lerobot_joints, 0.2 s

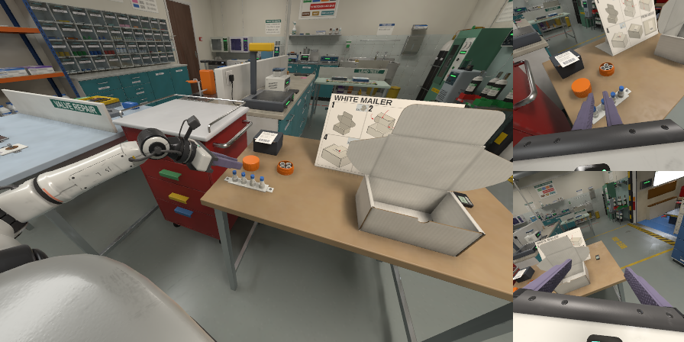R joints 1 71 61 140 -96 88 55, 398 -370 329, 92 10 -38, -6 -92 -39, 128. L joints -26 72 31 119 -103 45 1, 518 396 93, 79 -26 -55, -31 -95 0, 22. Torso joints 243. Base. Head 35 36. Camera 142 50 428, 67 46 -59, 57 -82 0
{"right_j1.pos": 0.7, "right_j2.pos": 71.1, "right_j3.pos": 60.6, "right_j4.pos": 139.6, "right_j5.pos": -95.7, "right_j6.pos": 87.7, "right_j7.pos": 55.0, "right_grip.pos": 100, "left_j1.pos": -25.7, "left_j2.pos": 71.9, "left_j3.pos": 31.2, "left_j4.pos": 118.5, "left_j5.pos": -103.0, "left_j6.pos": 44.9, "left_j7.pos": 0.7, "left_grip.pos": 17, "t1.pos": 242.5, "forward.pos": 0.0, "left.pos": 0.0, "turn_left.pos": 0.0, "pan.pos": 34.6, "tilt.pos": 35.8}

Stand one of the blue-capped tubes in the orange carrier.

{"right_j1.pos": 0.7, "right_j2.pos": 71.1, "right_j3.pos": 60.6, "right_j4.pos": 139.6, "right_j5.pos": -95.7, "right_j6.pos": 87.7, "right_j7.pos": 55.0, "right_grip.pos": 100, "left_j1.pos": -25.8, "left_j2.pos": 71.6, "left_j3.pos": 28.0, "left_j4.pos": 117.7, "left_j5.pos": -109.3, "left_j6.pos": 43.3, "left_j7.pos": 6.2, "left_grip.pos": 17, "t1.pos": 242.5, "forward.pos": 0.0, "left.pos": 0.0, "turn_left.pos": 0.0, "pan.pos": 34.6, "tilt.pos": 35.8}
